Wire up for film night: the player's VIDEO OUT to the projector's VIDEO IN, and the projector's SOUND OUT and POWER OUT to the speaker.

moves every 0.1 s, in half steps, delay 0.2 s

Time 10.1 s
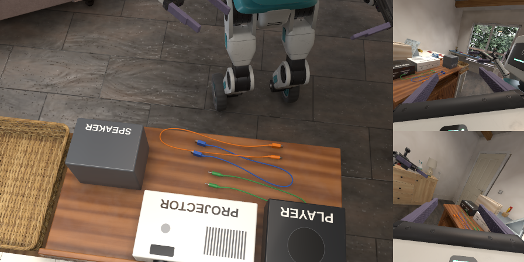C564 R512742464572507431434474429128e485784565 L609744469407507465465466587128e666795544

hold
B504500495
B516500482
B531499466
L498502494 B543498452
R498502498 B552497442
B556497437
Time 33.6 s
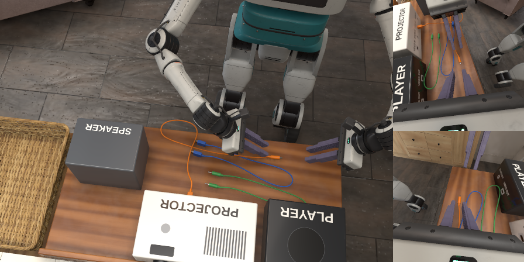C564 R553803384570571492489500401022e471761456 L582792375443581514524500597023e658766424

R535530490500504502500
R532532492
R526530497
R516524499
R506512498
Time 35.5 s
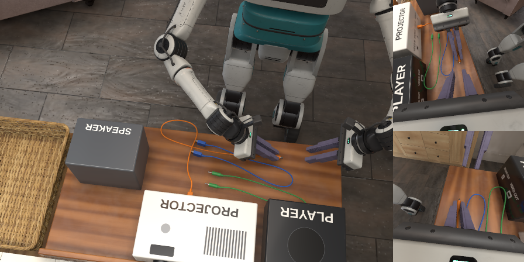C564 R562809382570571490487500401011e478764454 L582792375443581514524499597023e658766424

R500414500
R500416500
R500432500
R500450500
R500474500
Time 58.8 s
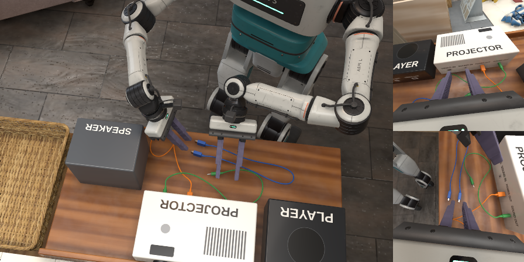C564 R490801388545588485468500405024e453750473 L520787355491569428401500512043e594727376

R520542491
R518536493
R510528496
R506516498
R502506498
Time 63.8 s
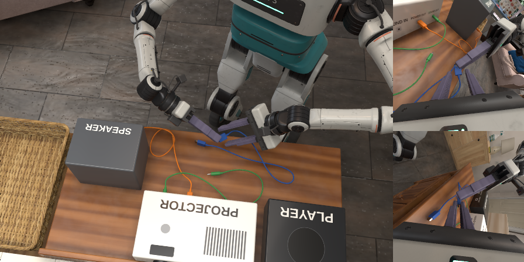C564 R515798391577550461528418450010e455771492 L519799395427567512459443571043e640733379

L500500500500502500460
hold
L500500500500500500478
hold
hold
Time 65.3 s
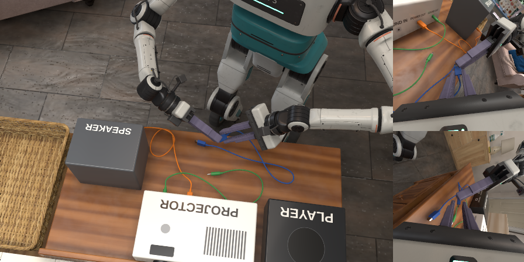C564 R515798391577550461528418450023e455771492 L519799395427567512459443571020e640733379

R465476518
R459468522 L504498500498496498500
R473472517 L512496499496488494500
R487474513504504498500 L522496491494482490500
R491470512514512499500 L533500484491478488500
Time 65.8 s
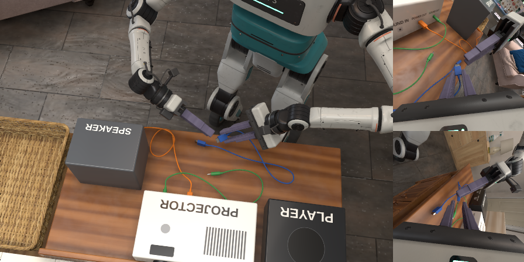C564 R509793395577550461528418450023e452768495 L520799395428568510457444571020e640733379

R493466512522518497500 L539500478491476488500
R498466510524520497500 L545502472491476488500
R504466510526522495500 L550504468491478486500e516492507
R508466508528524495500 L552506462491478486500e516490507
R510464508528522497500 L556508459491478486500e522492509
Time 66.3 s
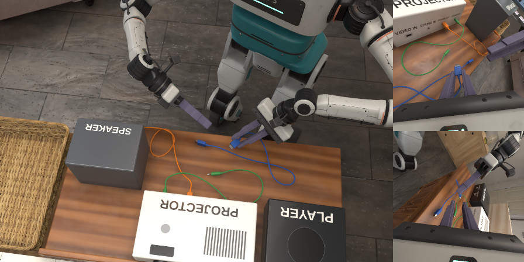C564 R507784398572556459518427434023e448763498 L530799389436576489436456563020e645733381

R512464509526522497500 L558508455491478488500e524490511
R516464509526522495500 L558510453491476488500
R518464509528522495500 L558510451491476486500
R520464507528524495500 L558512451491478486500
R520464505528524497500 L556512449491478486500
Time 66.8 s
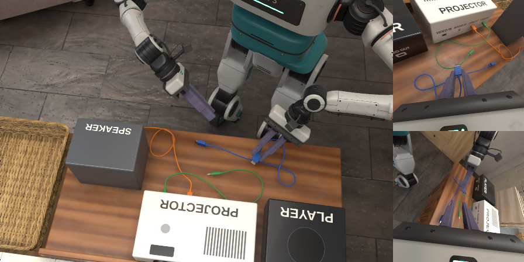C564 R510774400565565460499448415023e444756496 L546801377451582469419471550020e651731384

R522464507528522495500 L554510449491476486500
R520464507526522495500 L552512448491476488500
R518466507526522497500 L548512452491476488500
R520466507528522497500 L544510454491478486500e488500493
R518468507528524495500 L536510456491478486500e479498487
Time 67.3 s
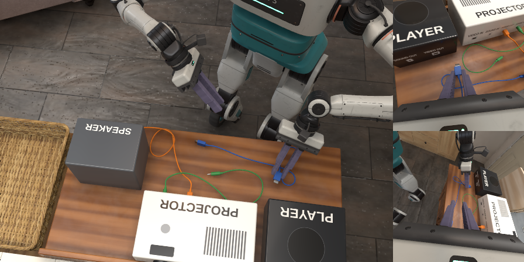C564 R516764402558573464477472407023e443747487 L562804363471584454407486533020e655731386

R516470507526524495500 L530508459491476488500
R512474507524520497500 L523508469492480490500
R508480506520516497500 L513506477494488492500
R506488504512510497500 L507504486
hold
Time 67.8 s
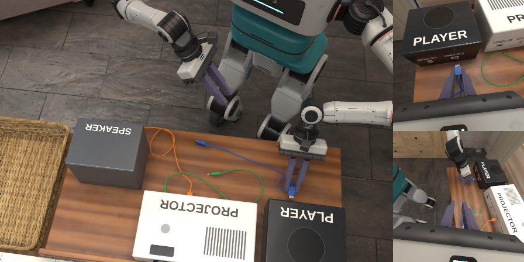C564 R520756404553580471457496410023e445738478 L571807352491582443401499514020e650732383

hold
hold
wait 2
L498500496
L498500492
L498500490
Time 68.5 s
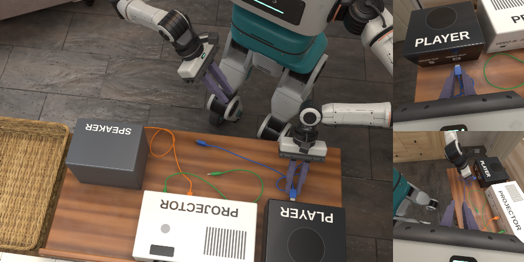C564 R520755405554580473455500411023e446736477 L571807351492582443401500513020e649732383

L498498490
L498498490
L498500490
L498500490
L496500490
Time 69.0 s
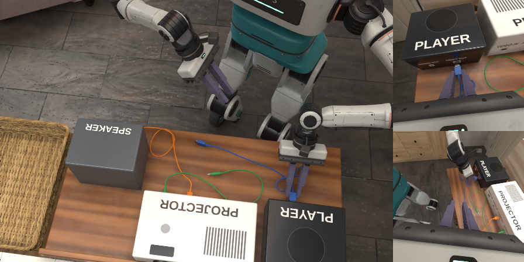C564 R520755405554580473455500411023e446737477 L571807348492582443401500513020e649732383

L498500490
L498500490
L500498490
L499496488498498500500
L497494484494498502500
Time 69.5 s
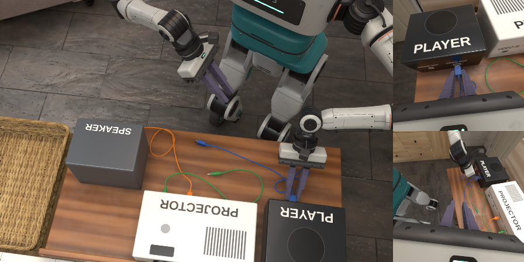C564 R520755405554580473455500411023e446737477 L570807346492582443401500513020e648732383

L497492480
L497492478494500502500
L497492476
hold
L497492482
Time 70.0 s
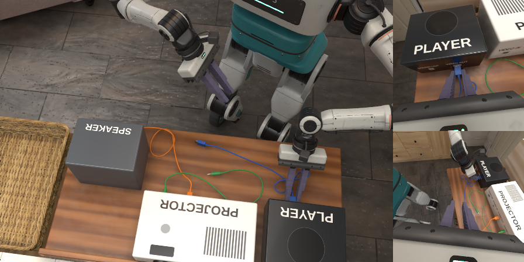C564 R520755405554580473455500411023e446737477 L570807345493582443401500513020e648732382

hold
hold
L498496494496500500500
L500498502500500500500
L500498504
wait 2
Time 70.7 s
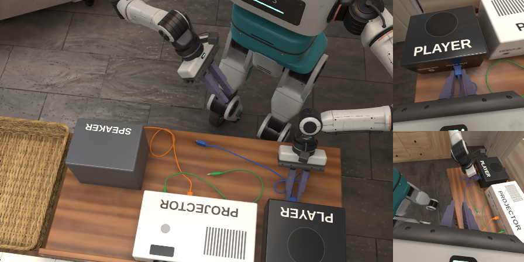C564 R520755404554580473455500411023e446736477 L570807344493582443401500513020e648732382

L500500500
hold
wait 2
L500500502500500500512
hold
hold
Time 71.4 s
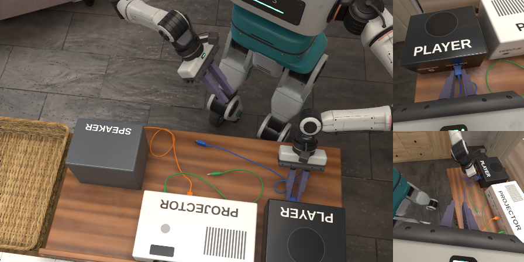C564 R520755404554580473455500411023e446737477 L570807344493582443401500513020e648732382

hold
R500502504 L498492506
R501508512502498502500 L493476524
R501514516502496504500 L484458545498502500500
R493522518502496504500 L471448563496510502500
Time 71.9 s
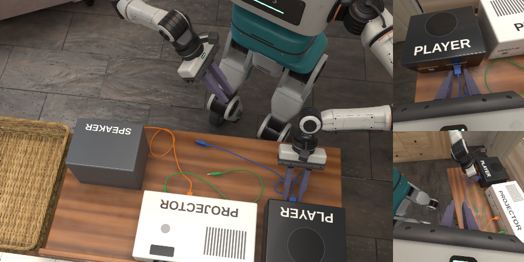C564 R520755405553580473455500411023e445737477 L570806346493582443401500513032e648732382

R481530515502496504500 L457446570496518504500
R472534507502494504500 L447448572494520502500
R464538500502494504500 L442454573494518502511e441490475
R458540494502494504500 L438460573494518504500
R454542490502494504500 L434464573494518502500
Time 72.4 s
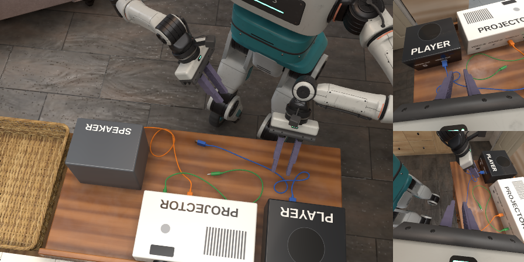C564 R516763408551583477459500409023e444739480 L559791364483579441403499526032e642731380

R453546486502496506500 L430468573496516502500
R451550482502496506500 L429472571496518504500e398498489
R451552480502494504500 L427472571494518504500e392474493
R455554478502494504500 L426474573494518502500e382442500
R457558478502496506500 L426474573494518502500e383424513
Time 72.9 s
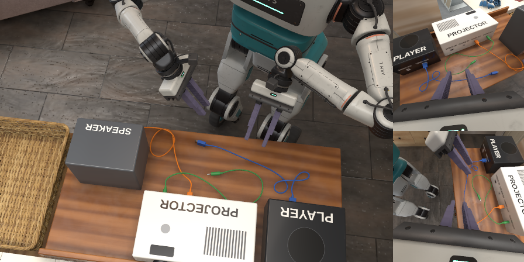C564 R503776405549585481464500407023e444743483 L540782384471575440409498542043e618730374

R463564478502496506500 L426474573494520504500e395420523
R473568479500494506500 L428472573494522504500e406440532
R483568481502494506500 L435474567496520502500e424470530
R493558486 L447478554496516502500e443484527
R500540492500498504500 L466482536496512502500
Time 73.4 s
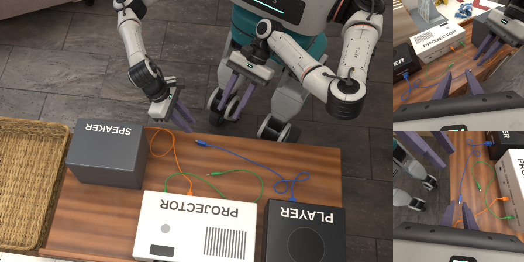C564 R493793399546588485470500405023e446747481 L519774404458570442419500559043e587712378

R502520498 L483490519
hold
L500502500502502502500
hold
L502500498500500500500
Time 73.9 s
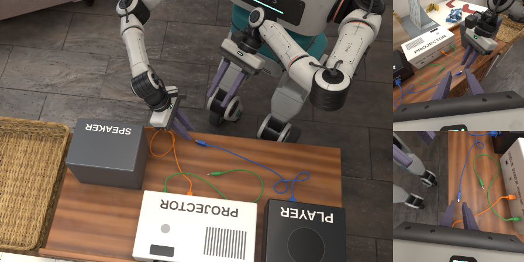C564 R493801397544589487471500404023e448750479 L513771411453568444423500564043e577710383

R504504498500502500500
R512518495500504498500
R522532493500506498500
R522540493
R518538493500502500500
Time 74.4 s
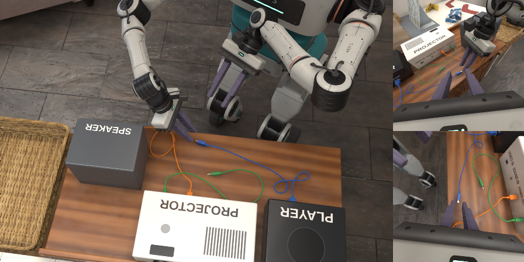C564 R495804396545588486469500405023e449751479 L513772411453568444423500564043e578710383

R512530497
R506518498
R502508500
hold
R500500500500500500477
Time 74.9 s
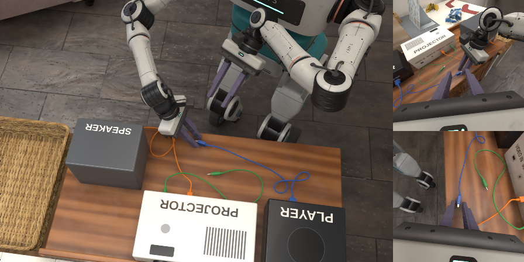C564 R498811395545588485468500405023e451755478 L513772411453568444423500564043e578710383

hold
hold
hold
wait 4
R500484498494498500500 L493500484502504502500
R502468494488496499500 L485500469504508502500
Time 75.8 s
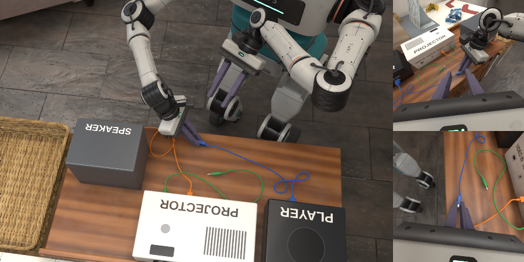C564 R498811395545588485468500405010e451755479 L513772411453568444423500564043e578710383

R504462492480492499500 L488500463504510502500
R504464492474486499500 L494498466504510502500
R504466490470484499500 L500496468506510502500
R506468490468486498500 L503496470506512504500
R506472490468486498500 L509498474506512504500
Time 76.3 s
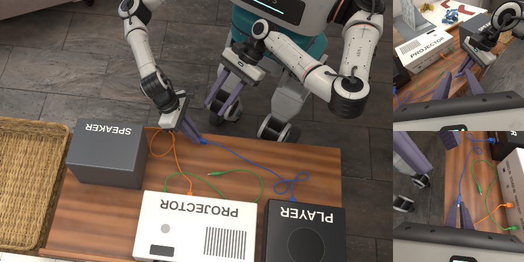C564 R499804394546585475474486404010e449754483 L511772403448569449428497569043e589710378

R506474490468484498500 L513498477506510502500
R507474488468484498500 L515496479506510502500
R509478488468486498500 L517496481504510504500e566500495
R508480490468486498500 L519498483504510504500e564500499
R508482490470484499500 L521500485506510502500
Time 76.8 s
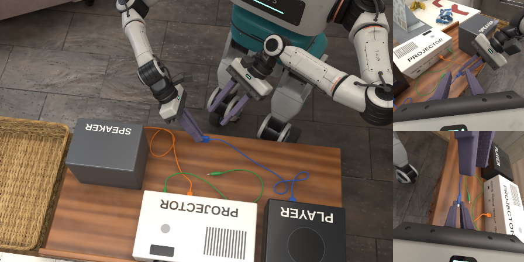C564 R501796391552574458488458410010e446757491 L513771396441570459436490576043e608712374

R508482490470484499500 L521500485506510502500
R508484490468486498500 L521500487506510502500
R508482490468486496500 L521502489506510502500
R508484490468486496500 L518504493504510502500
R510484492468486498500 L514506493504510502500
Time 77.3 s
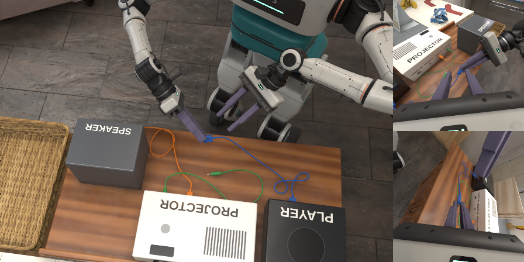C564 R503791388560558446499433426010e447761498 L519770392436570469444485581043e627713375

R510484492468484498500 L512506493506510502500
R508484492468484498500 L510508494506510502500
R508484494468486498500 L506510494506510502500
R508482494468486498500 L498512496506510502500
R508484494470486501500 L494512496504510504500
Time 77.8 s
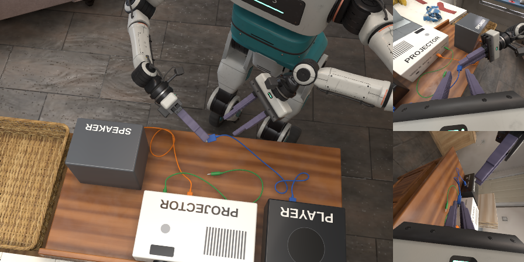C564 R506786386570539440506413451010e451768501 L523772390431569479453479586043e639715378

R506486496474488501500 L492512496504508504500
R504488498482492499500 L492510498504506502500
R502494500490496500500
hold
hold
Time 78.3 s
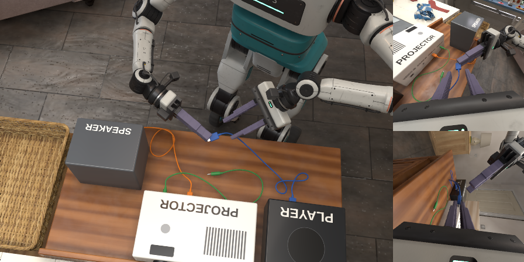C564 R508782385577523441510404475010e456774500 L522775389428568488461474588043e642717379

hold
L486512497
R500500500500498500500 L470526497e465504486
L464532496
L466530494
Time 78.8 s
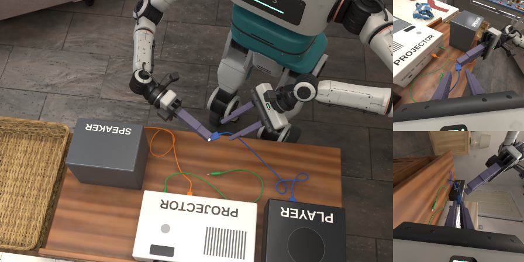C564 R508782385577522441510403477010e456775500 L519777389428568488461474588043e641718379

L474524495
L482516497500500500500
hold
L498502500
hold
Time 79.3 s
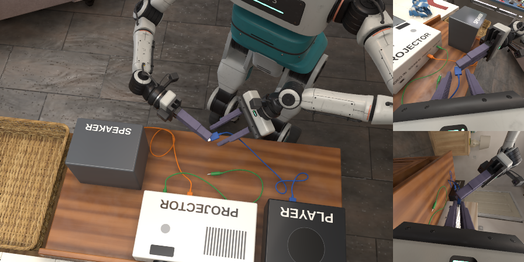C564 R508782385578522441510403477010e456775499 L512784388428568488461474588043e632721376

L500500500500500500460
L500500500500500500460
L500500500500500500460
L500500500500500500469
hold
hold
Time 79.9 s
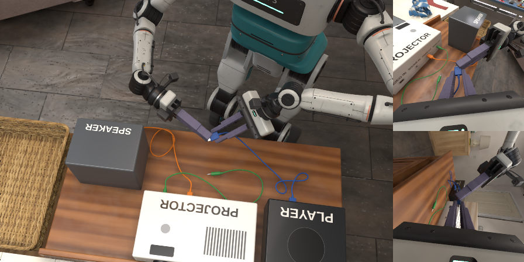C564 R508782385578522441510403477010e456775499 L512784387428568488461474588020e631721375

hold
hold
hold
hold
R500500500500500500513
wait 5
R488496509
R465490528
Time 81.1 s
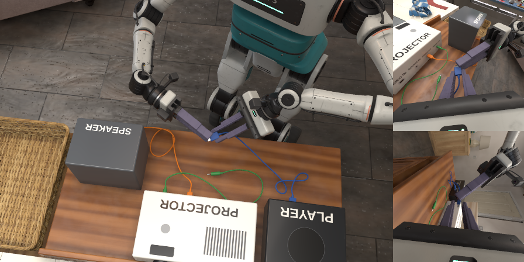C564 R508782385578522441510403477023e457775499 L512784387428568488461474588020e631721375

R454488536 L502498500498496498500
R463492528 L506494500498486496500
R473498523506502498500 L510490500496478496500
R473502523518508495500 L512492499496476496500
R471504523526512493500 L514494497496476496500
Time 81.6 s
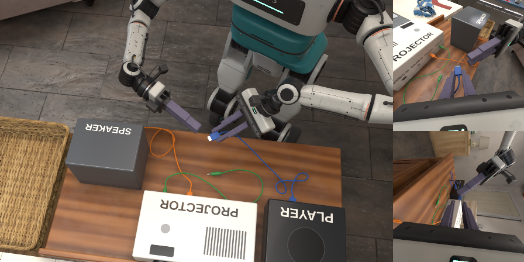C564 R499780392577523441510403476023e453773505 L513783387430570482454476586020e630721375

R471506521530514491500 L516498493496476494500
R473508521532514492500 L516500491496476494500e468496494
R475508521532514492500 L517504489496476496500e468496496
R475508521530514491500 L519508485496476496500
R475510521532514492500 L519510483496476494500
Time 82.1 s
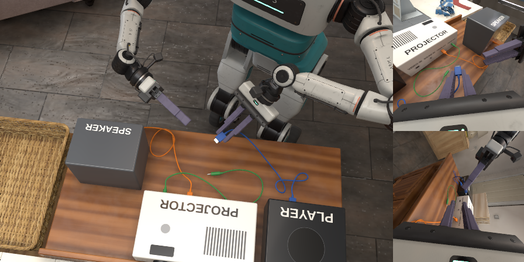C564 R491781398572534439499413450023e448767513 L517782386440572465435481573020e624722374

R477512521532514492500 L519514481496476494500
R477512521532514492500 L519516479494476494500
R479512521532514492500 L521518475494476494500
R479512519532514492500 L519522471496476496500
R479512519532514492500 L518526467496476496500
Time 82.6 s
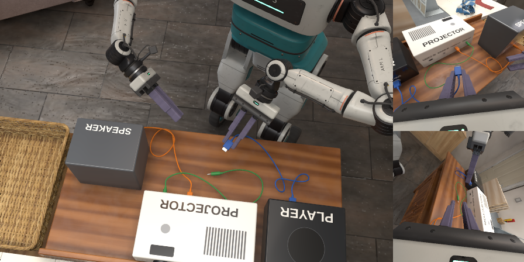C564 R484784403567547442484433427023e443759517 L523785381454572449419488557020e616724373

R479512519530514491500 L518526465496476494500e480508499
R481514519532514492500 L516528463496478494500e480510501
R481512519532514492500 L516530457496476496500e480514503
R483510519532514492500 L514536453496476496500
R483510519532514492500 L510536450496478494500
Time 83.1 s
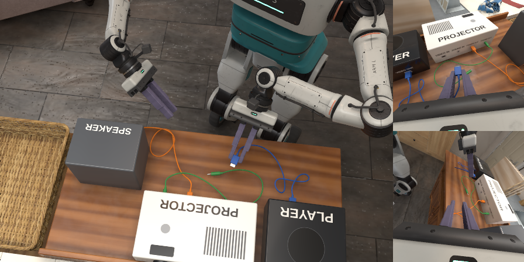C564 R479788409564559450468461414023e441754518 L528793371470572438407494537020e611727373

R483510519532514492500 L509538446496476494500
R483510519532514492500 L507540442496476496500
R485508517528512493500 L505538446496482498500
R489504512522510495500 L500532456498490498500
R494502508514506497500 L499520472
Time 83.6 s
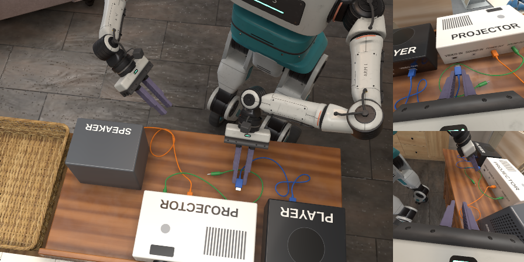C564 R474790414562568461454492412023e439750516 L530804356489571431401500515020e605733374

L499508488
hold
hold
hold
hold
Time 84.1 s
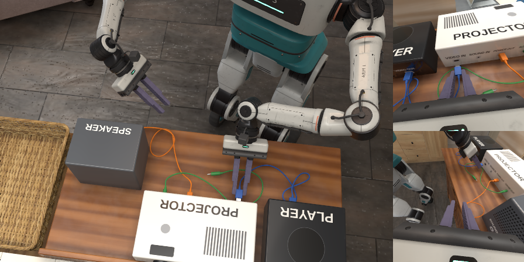C564 R473791416562570465450500413023e438749514 L530807350491571430401500513020e604735375

hold
hold
L498500502
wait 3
L502500498498498500500
L502500492
L503500488
L503498488
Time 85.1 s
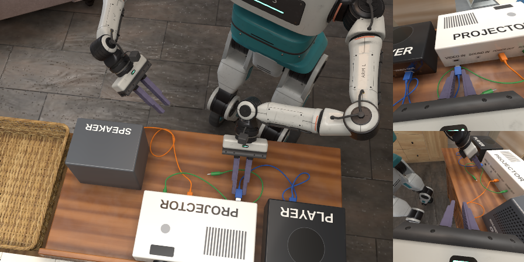C564 R473791416562570464451500413023e439749514 L530807351492571430401500512020e603735375

L501498488
L499500488
L496500490
L498500490
L498498490
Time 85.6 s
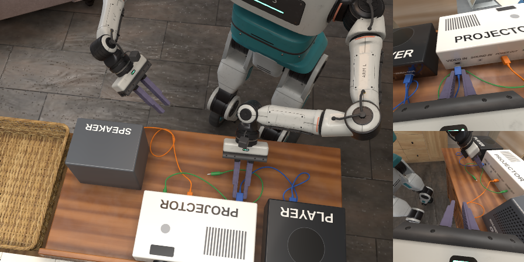C564 R473791416562570464451500413023e439749514 L531807347492570429401500512020e604735375

L499496488498500502500
L499496486
L499492484494500502500
L499490482
L497490478e494492500
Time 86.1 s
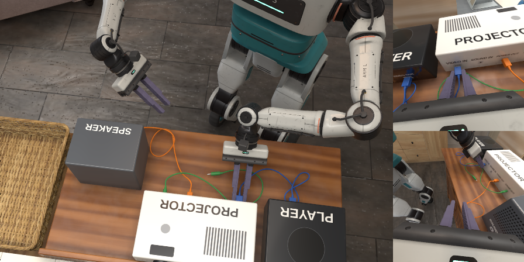C564 R473791416562570464451500413023e439749514 L530807345491571430401500512020e605735375

L497490476494498502500
hold
hold
hold
L500494494496498500500
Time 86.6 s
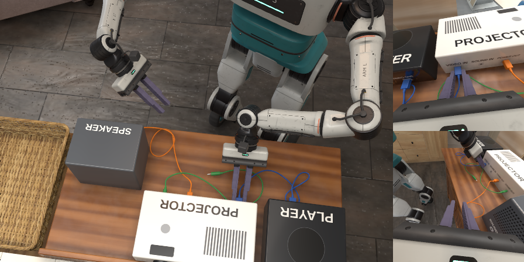C564 R473791416562570464451500413023e439749514 L530807344492570429401500512020e604734375

L502498502498498500500
L502500502500500500500
L502500502500500500500
hold
hold
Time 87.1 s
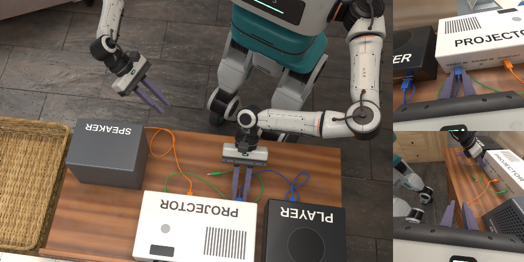C564 R473791416562570464451500413023e438749514 L530807344492570429401500512020e604734375

L502500502500500500512
hold
R500500500
hold
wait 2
L500490510
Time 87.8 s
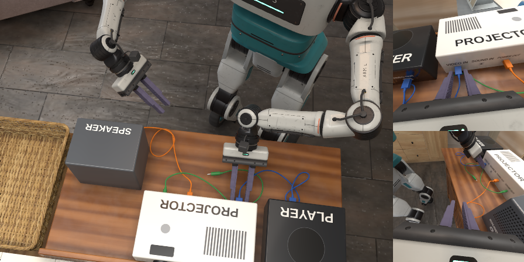C564 R473791416562570464451500413023e439749514 L530807344492570429401500512032e604734375

L501476528500504500500
L500468536500514500500
L500468538502524498500
L498470536502532496500
L496472534502536496500
